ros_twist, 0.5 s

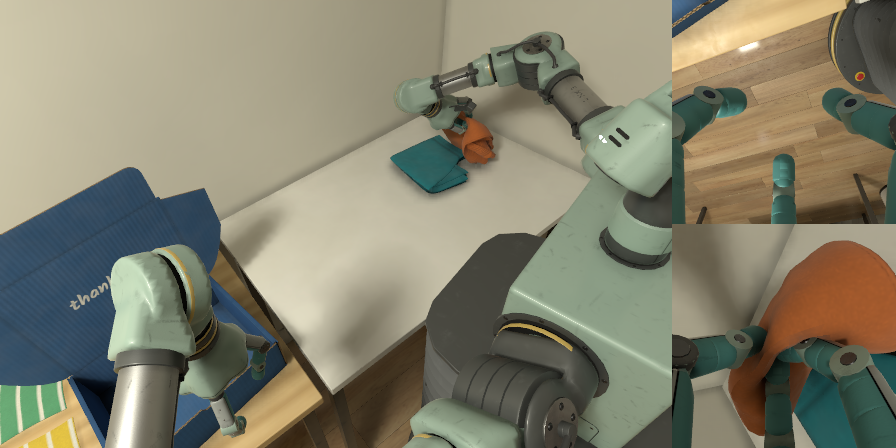R 509 -505 130, -23 -74 -63, 19 60 -78, 4, tips 0 -21 144, 3 -2 143, -6 -2 144. L 331 399 250, 0 0 -100, 0 -100 0, 59, tips 0 38 147, 33 -19 147, -33 -19 147. Base. Camera 30 429 785, 54 -46 -71, -73 -68 -11

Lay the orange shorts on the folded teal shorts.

right_twist: {linear: {x: 0.017, y: 0.038, z: -0.004}, angular: {x: -0.01, y: 0.01, z: 0.00}}
right_gripper: {position: 0.029}
right_thumb: {thumb_x: 0.000, thumb_y: 0.000, thumb_z: 0.000}
right_index: {index_x: 0.000, index_y: 0.000, index_z: 0.000}
right_middle: {middle_x: 0.000, middle_y: 0.000, middle_z: 0.000}
left_twist: {linear: {x: 0.000, y: 0.000, z: 0.000}, angular: {x: 0.00, y: 0.00, z: 0.00}}
left_gripper: {position: 0.060}
left_thumb: {thumb_x: 0.000, thumb_y: 0.000, thumb_z: 0.000}
left_index: {index_x: 0.000, index_y: 0.000, index_z: 0.000}
left_middle: {middle_x: 0.000, middle_y: 0.000, middle_z: 0.000}
cmd_vel: {linear: {x: 0.000, y: 0.000}, angular: {z: 0.000}}
